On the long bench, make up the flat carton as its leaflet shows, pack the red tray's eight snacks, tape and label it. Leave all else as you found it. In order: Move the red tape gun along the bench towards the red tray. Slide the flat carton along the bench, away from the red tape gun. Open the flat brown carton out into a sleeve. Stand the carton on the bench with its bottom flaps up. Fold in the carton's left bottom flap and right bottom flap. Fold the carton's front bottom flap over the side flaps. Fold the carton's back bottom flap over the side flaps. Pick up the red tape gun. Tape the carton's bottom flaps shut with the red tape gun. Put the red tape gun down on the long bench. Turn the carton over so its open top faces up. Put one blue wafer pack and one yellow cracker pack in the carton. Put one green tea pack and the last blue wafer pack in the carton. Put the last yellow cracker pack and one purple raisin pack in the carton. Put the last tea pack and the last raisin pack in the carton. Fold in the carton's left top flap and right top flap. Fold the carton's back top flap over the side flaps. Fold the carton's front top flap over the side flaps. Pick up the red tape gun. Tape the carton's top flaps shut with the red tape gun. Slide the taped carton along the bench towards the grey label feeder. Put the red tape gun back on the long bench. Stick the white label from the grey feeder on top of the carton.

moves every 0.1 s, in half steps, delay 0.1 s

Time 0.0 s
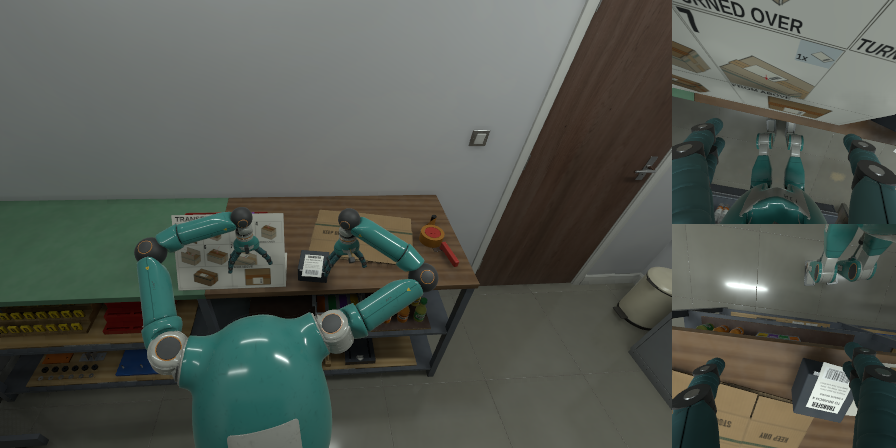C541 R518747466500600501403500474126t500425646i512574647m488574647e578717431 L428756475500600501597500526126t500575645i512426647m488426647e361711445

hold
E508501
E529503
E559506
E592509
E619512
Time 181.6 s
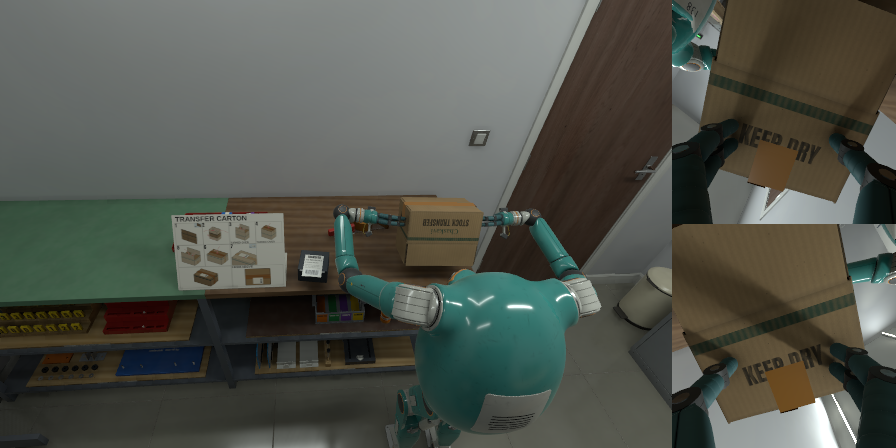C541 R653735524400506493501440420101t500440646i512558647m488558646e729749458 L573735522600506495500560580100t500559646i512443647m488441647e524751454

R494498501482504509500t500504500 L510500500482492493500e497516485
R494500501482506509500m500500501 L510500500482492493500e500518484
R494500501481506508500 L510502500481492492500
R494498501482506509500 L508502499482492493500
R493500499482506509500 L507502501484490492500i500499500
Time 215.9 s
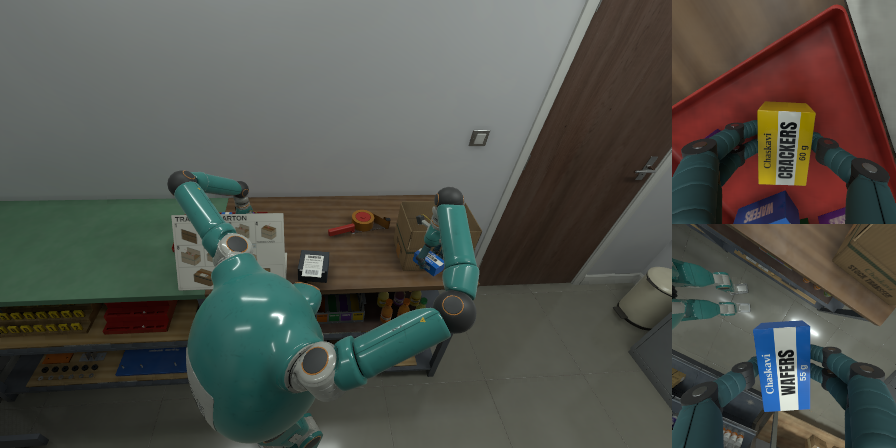C541 R580701435500600500578500562042t500470645i512529646m488530646e572668365 L408781549500600500454500411047t500533646i512469647m488468646e376681496

Lt500488497i500507498m500508499
R497502505 L500496500t500488497i500508498
R489512524500494500500e493492517 L500474500i500509498m500509498
R481522546500488500500e486494536 L500446500
R476526556500486500500e485504547 L500420500t500489498
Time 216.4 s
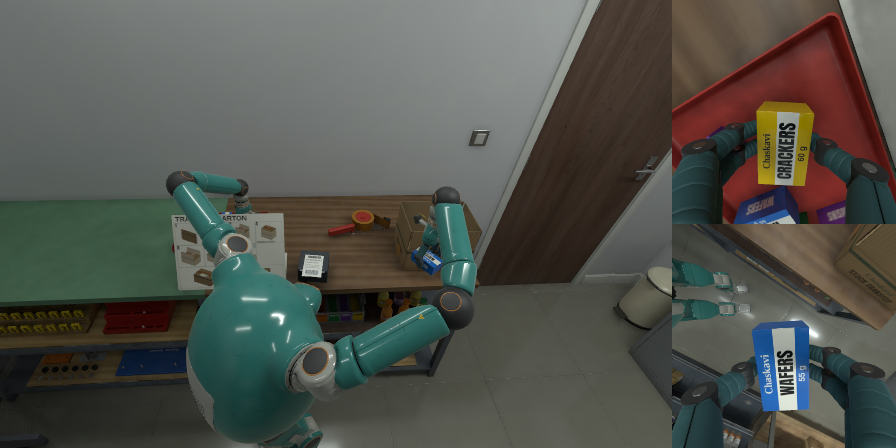C541 R579704438500600499576500565042t500470645i512529646m488529646e572667366 L408777549500600500454500411044t500531645i512469646m488469646e376681495

R474526558502484499500 L503402501500502500500
R480528548501486502500 L506394498
R485520538503490501500 L511382496500504500500e480498477
R492510521 L513380494e486502483
L513380494498504501500e496498493
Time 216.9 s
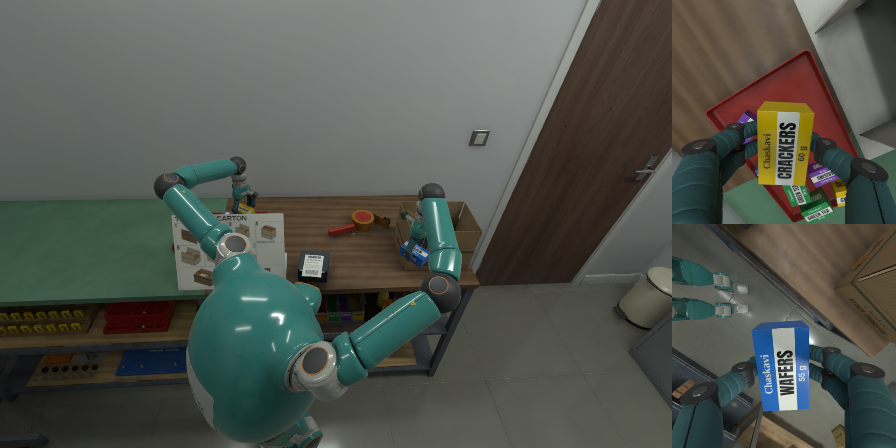C541 R573710452500600500568500573042t500470645i512529646m488529646e568669378 L410748549500600501452501413044t500531645i512469646m488470646e369678487

R500500500500500500500 L513380494498506501500e503498503
L517380493500506500500
L524386490498504501500
L537392484498504501500
L563414472500506500500
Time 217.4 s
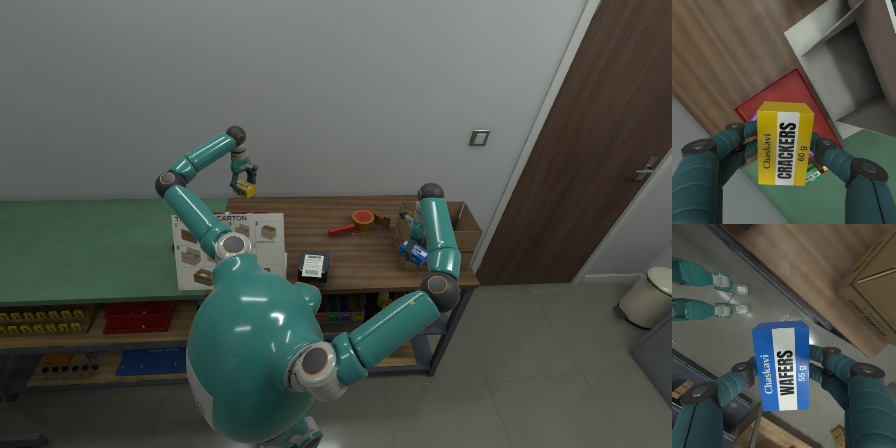C541 R573710452500600500568500573042t500470645i512529646m488529646e568670379 L415715546500600500448500415044t500531645i512469646m488470646e370677488

L586440459500506500500
L602470451
L608490449498504501500
L609500447498506501500
L609500447
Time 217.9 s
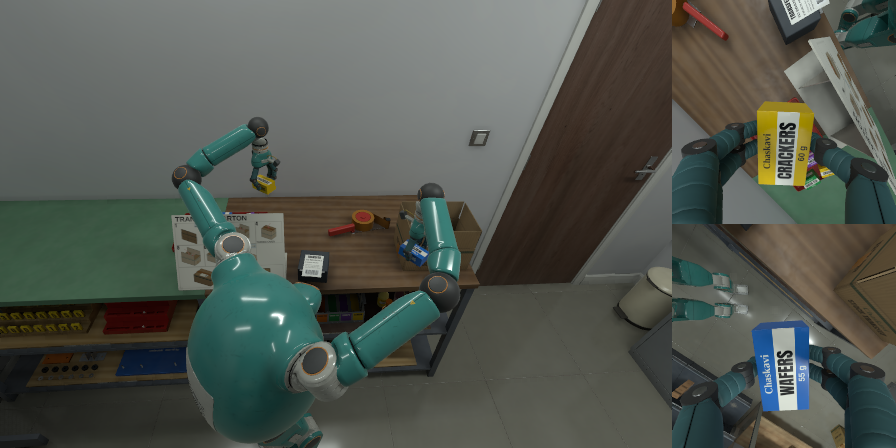C541 R573710452500600500568500573042t500470645i512529646m488529646e568670379 L440704534500600500444500417044t500531645i512469646m488470646e381676498

L609500447500504500500
L611500446
L611502446499504498500e583494537
L610500449499504498500e587488529
L608498449499504498500
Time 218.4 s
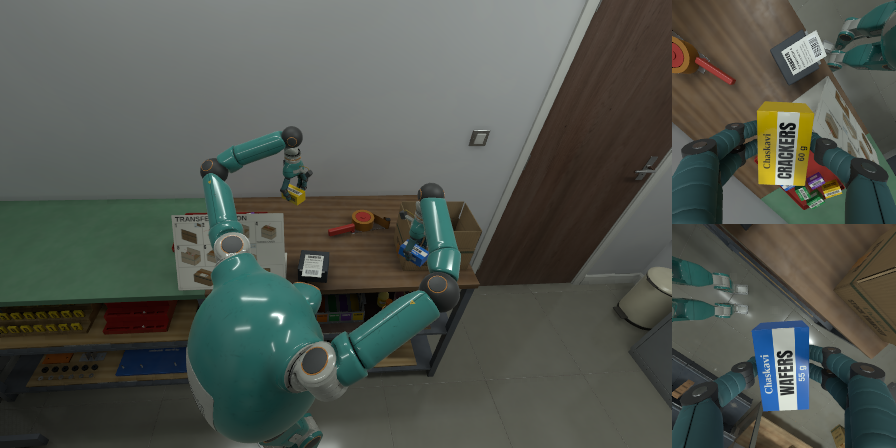C541 R573710452500600500568500573042t500470645i512529646m488529646e567669379 L471704519500600500440500420044t500531645i512469646m488470646e401676509

L607504448500504500500
L606500450499504498500
Ri500492499 L602504451499504498500e597484501
L593514454500506500500e582480493
L580524460500506500500e571490492
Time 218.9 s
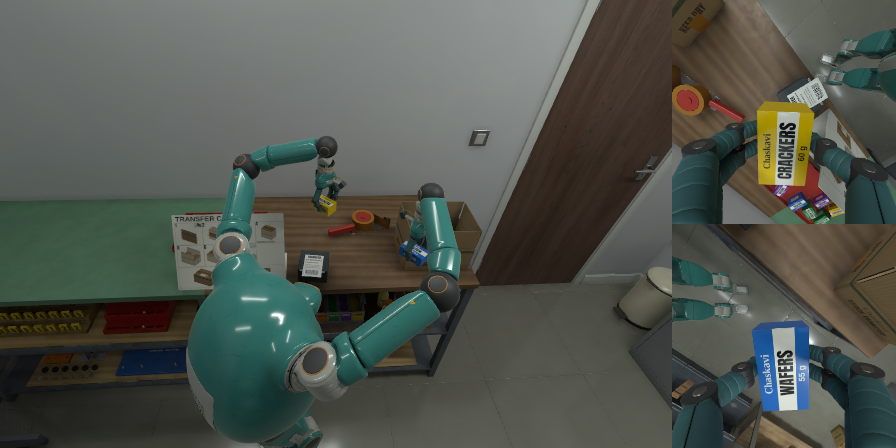C541 R573710452500600500568500573042t500470645i512529646m488529646e568669379 L500705505499600500437499422044t500531645i512469646m488470646e428673513

L564532470499506498500
L550540478499508498500
L534540483
L524534488500506500500
L511518495
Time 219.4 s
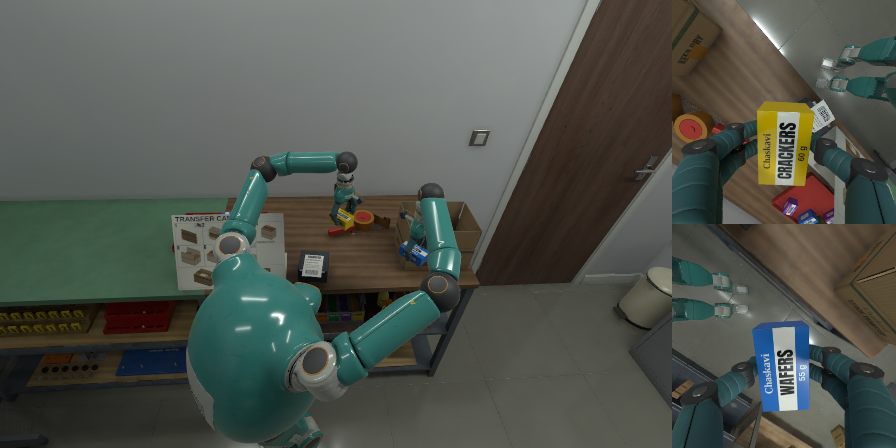C541 R573710452500600500568500573042t500470645i512529646m488529646e568670379 L515714498500600500433499426044t500531645i512469646m488470646e444674512

L502506499
L500500500501500497500
hold
hold
hold
B501499502
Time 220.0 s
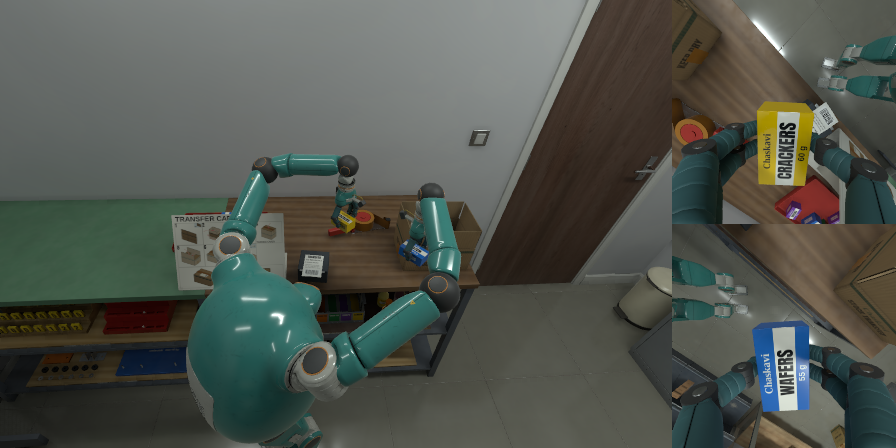C541 R573710452500600500568500573042t500470645i512529646m488529646e568670379 L516716498500600500432500427044t500531645i512469646m488470646e445675513

B503496504
B505493507
B506490510
B508487513
B510485516
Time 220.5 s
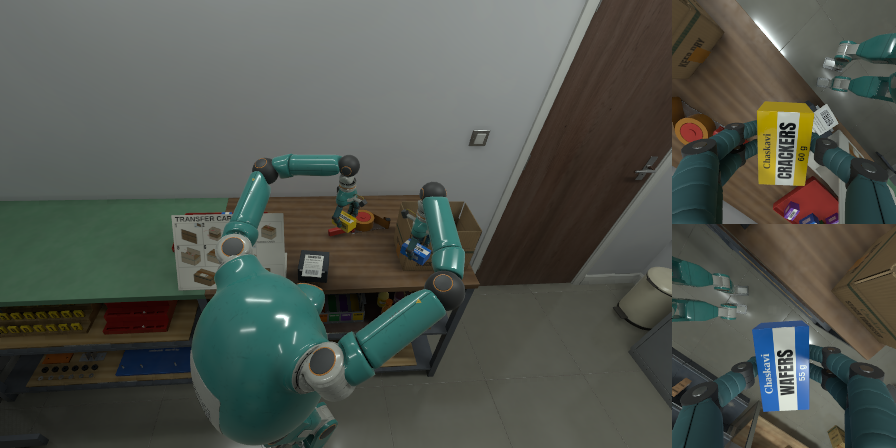C541 R576710453500600500566500575042t500470645i512529646m488529646e571670380 L517716498500600500434500425044t500531645i512469646m488470646e445675511

B512483518
L500500500 B514480521
B516477523
B517475525
B518474528
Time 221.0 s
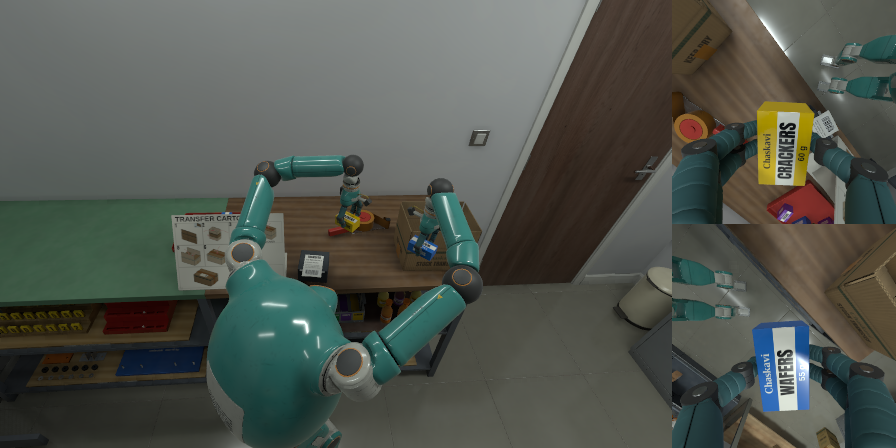C541 R583710459500600500560500580042t500470645i512529646m488529646e583670385 L521716498500600500440500420044t500531645i512469646m488470646e448675506

B520472530
B522470532
B522468533
B523467535
B524466536
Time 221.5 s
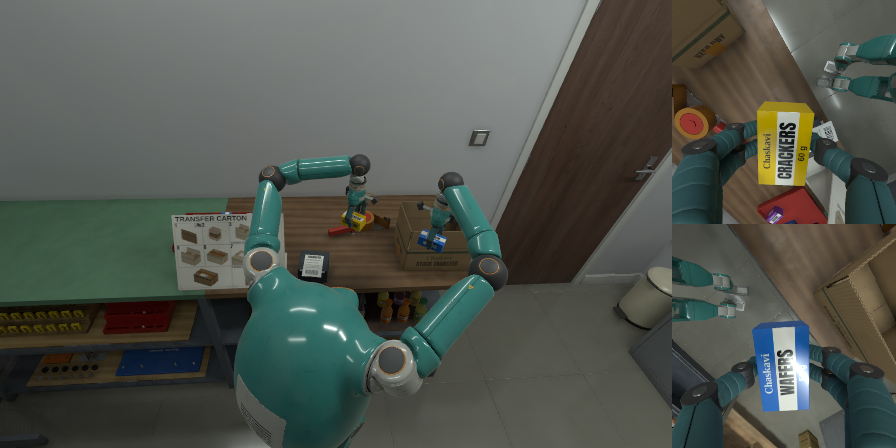C541 R593710468500600500550500587042t500470645i512529646m488529646e602670395 L526716500500600500450500413044t500531645i512469646m488470646e453675499

B526464537
B526463538
B526463539
B527463540
B527462540
